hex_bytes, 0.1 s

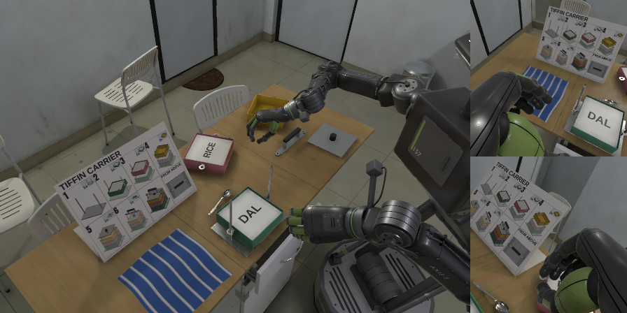R 86 793 906, -38 90 -22, -92 -33 22, 8, tips 16 39 121, 21 60 124, 4 65 124, -12 68 122, -28 70 110. L 186 655 491, 1 78 62, 100 -4 4, 68, tips 15 -5 125, 21 -88 125, 4 -89 126, -12 -89 122, -28 -90 109. Base. Camera 1058, 1 69 72, 100 -1 0

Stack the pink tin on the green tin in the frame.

7228668BB77B7967EEBA68008008008008008008008008008008008008008008008008008008008008004B6800800800800800800800800800800800800800800800800800800
